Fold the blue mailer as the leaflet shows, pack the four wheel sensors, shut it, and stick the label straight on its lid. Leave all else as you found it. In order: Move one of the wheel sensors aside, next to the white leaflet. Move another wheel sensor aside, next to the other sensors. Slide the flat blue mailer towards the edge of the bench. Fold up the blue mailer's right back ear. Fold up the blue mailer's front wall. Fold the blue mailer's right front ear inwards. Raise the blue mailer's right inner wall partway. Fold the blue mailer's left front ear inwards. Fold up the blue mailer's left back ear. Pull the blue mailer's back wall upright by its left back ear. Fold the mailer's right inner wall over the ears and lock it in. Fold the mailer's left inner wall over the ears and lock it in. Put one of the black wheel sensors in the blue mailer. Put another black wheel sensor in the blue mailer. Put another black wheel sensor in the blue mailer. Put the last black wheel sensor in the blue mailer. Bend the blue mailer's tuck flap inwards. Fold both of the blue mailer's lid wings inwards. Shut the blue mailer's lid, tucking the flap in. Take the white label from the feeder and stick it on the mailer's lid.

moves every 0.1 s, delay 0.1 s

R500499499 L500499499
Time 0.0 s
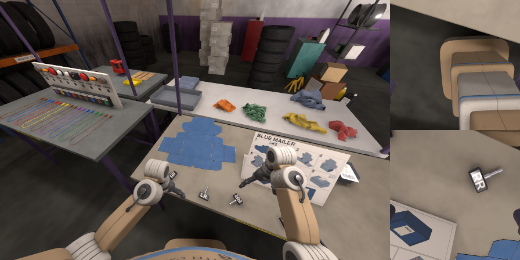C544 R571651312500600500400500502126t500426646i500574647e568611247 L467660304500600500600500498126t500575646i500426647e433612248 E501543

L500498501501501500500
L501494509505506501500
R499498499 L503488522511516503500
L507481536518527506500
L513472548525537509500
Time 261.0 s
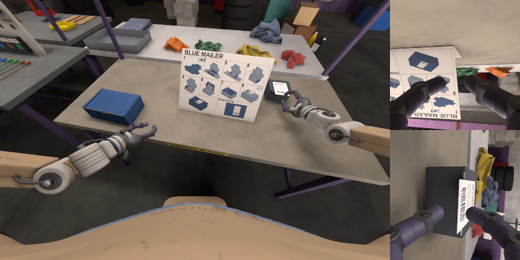C555 R618617381493533594507406534023t500480646i500520646e627559270 L452609328535547581408503538020t500519646i500482647e372559269 E500555

hold
hold
R497498500
R496497500
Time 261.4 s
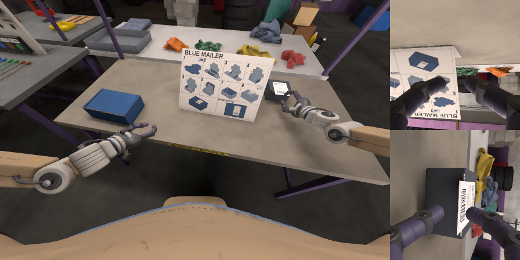C555 R617617381493533594507406534023t500480646i500520646e627559270 L452609328535547581408503538020t500519646i500482647e372559270 E500555

hold
hold
hold
R502500510
R505502521t500505500i500496500
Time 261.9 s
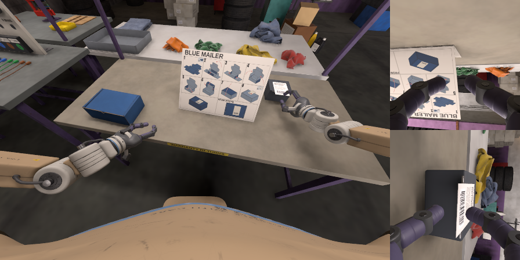C555 R617617381493533594507406534023t500480646i500520646e627559271 L452609328535547581408503538020t500519646i500482647e372559270 E500555

R505502524
R504500520t500505500i500496500
R502499510t500505500i500496500
Rt500505500i500496500
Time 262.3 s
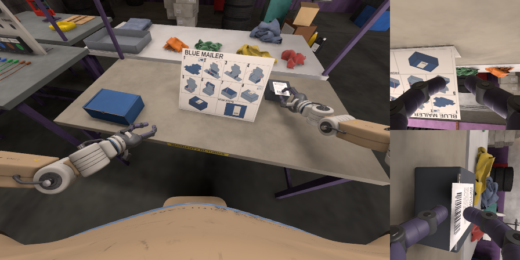C555 R619618390492533594507406534015t500484646i500516646e620563277 L452609328535547581408503538020t500519646i500482647e372559269 E500555

Rt500505500i500496500
Rt500505500i500496500
Rt500505500i500496500
Rt500505500i500496500
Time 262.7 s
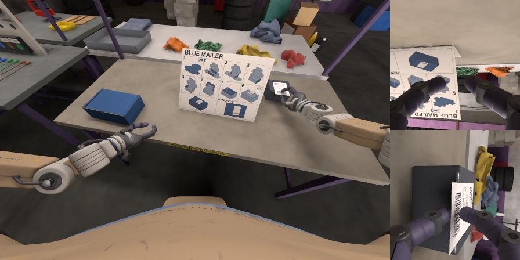C555 R619618391493533594507406534004t500491646i500512646e619563278 L452609328535547581408503538020t500519646i500482647e372559269 E500555

Ri500496500
Rt500501500i500499500
Rt500505497i500492496
Rt500510495i500485493
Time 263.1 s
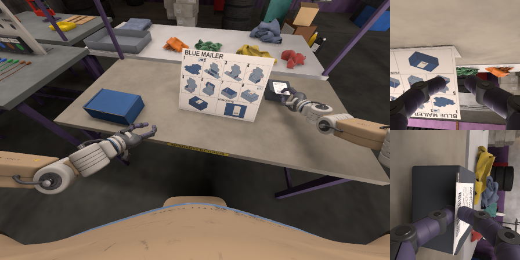C555 R619618391493533594507406534000t500494647i500510647e619563278 L452609328535547581408503538020t500519646i500482647e372559270 E500555

Rt500513493i500481490
Ri500482491
Ri500482491
hold
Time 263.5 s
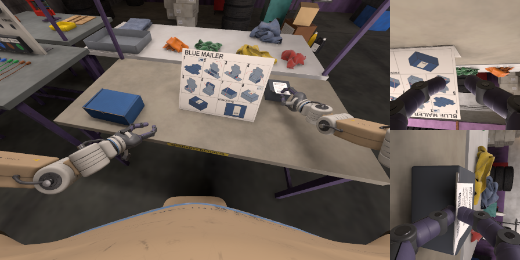C555 R619618391493533594507406534000t500496645i500508646e619563278 L452609328535547581408503538020t500519646i500482647e372559269 E500555

R500495498
R500488497
R499479495
R499470494
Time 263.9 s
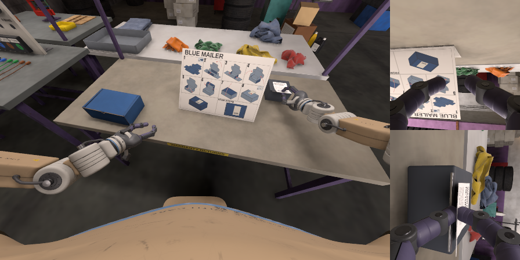C556 R619616391493533594507406534000t500496645i500508646e620562278 L452609328535547581408503538020t500519646i500482647e372559269 E500555

R499464495e515476493
R498463496e513476494
R498472497
R499485498
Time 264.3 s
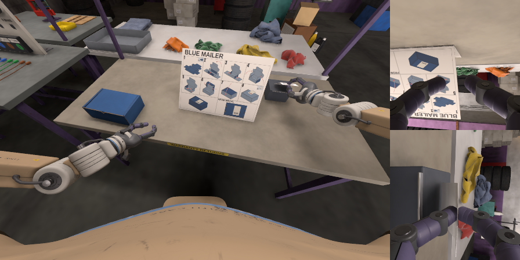C555 R619602389493533594507406534000t500496645i500508646e627552274 L452609328535547581408503538020t500519646i500482647e372559270 E500555

hold
hold
hold
hold
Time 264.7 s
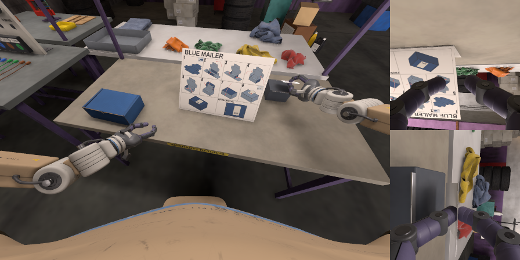C555 R618600389493533594507406534000t500496645i500508646e628550273 L452609328535547581408503538020t500519646i500482647e372559269 E500555

R500498498
R501498498
hold
hold
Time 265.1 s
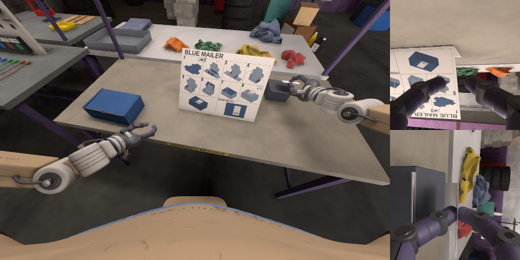C555 R619600389493533594507406534000t500496645i500508646e628550273 L452609328535547581408503538020t500519646i500482647e372559270 E500555

hold
R491491475499497499500 L498496504498506504500t500495500i500505500
R483484451497493499500 L494493510495512507500
R480480439497491498500 L488493513492513510500t500495500i500505500e488450499
R479481440497489498500 L486495513491513510500t500498499i500503499e495462500
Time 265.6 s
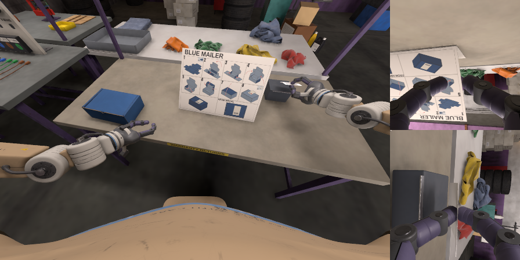C556 R616598379489535593504407536000t500496645i500508646e634547264 L451607331539551577411500546013t500515646i500485647e369550270 E500555

R478483441496488498500 L485494516491514509500t500495498i500507497
R477484441496487499500 L485493518491515509500t500498499i500503499
R472485444496486499500 L486493517492515509500t500495499i500507498
R465487449496485499500 L488493516493515508500t500493497i500510496
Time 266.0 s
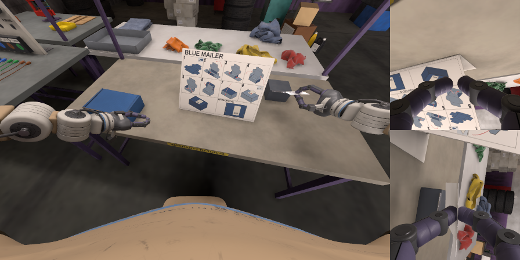C555 R607591355476540588496409541000t500496645i500508646e642540243 L446606338546564561422495563003t500511645i500491645e368536270 E500555

R455491456496485500500 L488492517493516508500t500493497i500510496
R447494468496486501500 L488492517493516507500t500504502i500495503
R440498480497487502500 L489492517493516506500
R437501489498489502500 L490493515494516505500
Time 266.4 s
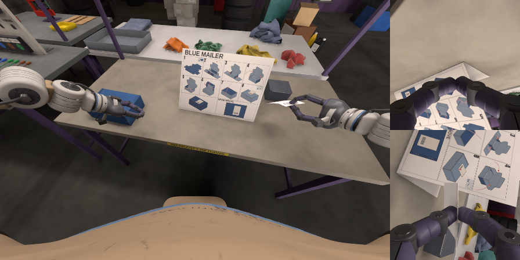C555 R589588337460545580487411544000t500496645i500508646e643538234 L441603345550575543439495579000t500508644i500494644e372529275 E500555

R436503496498491502500 L490493514494517505500
R437502500499493502500e490506550 L491494512494516504500i500499500
R435503502499493501500 L495494507497510502500
R442503503500494501500
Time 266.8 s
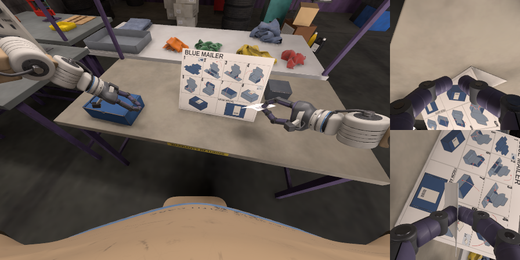C555 R562589334448546572484412544000t500496645i500508646e641541249 L437601351553581524460499592005t500512646i500489647e380525283 E500555

R463502501 L499499498500500500500
R486499499 L500499498
hold
hold
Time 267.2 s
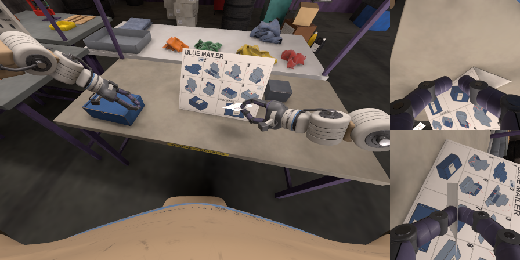C556 R546590335444546570482412544000t500496645i500508646e635543263 L436601351553582521463500593006t500512646i500489647e382524284 E500555

hold
R500499500
L499499499
L499499500
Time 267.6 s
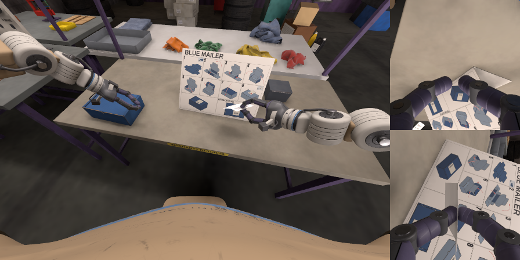C555 R546590335444545570482412544000t500496645i500508646e635543263 L437600351553582522463500593006t500512646i500489647e381524284 E500555

hold
hold
hold
Rt500510495i500481491 B500501499
B499506496
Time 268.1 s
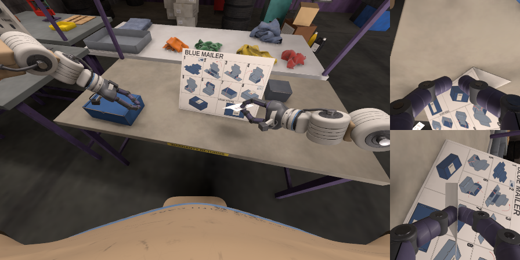C555 R546590335444545569482412544000t500496645i500508646e635543263 L436601351553582522463500593006t500512646i500489647e381524284 E500555

B498513492
B498521487
L497499498 B497528483
B497535478
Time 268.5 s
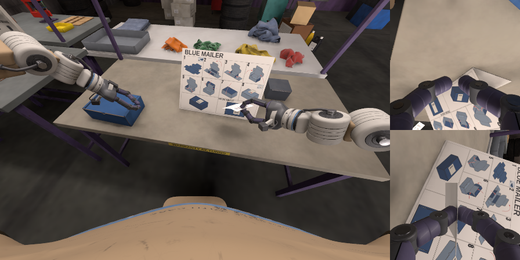C555 R545590335444545569482412543000t500496645i500508646e634543263 L436600351553582522463500593006t500512646i500489647e380524284 E500555

B496541474
B496548470
B495552468
B495557465
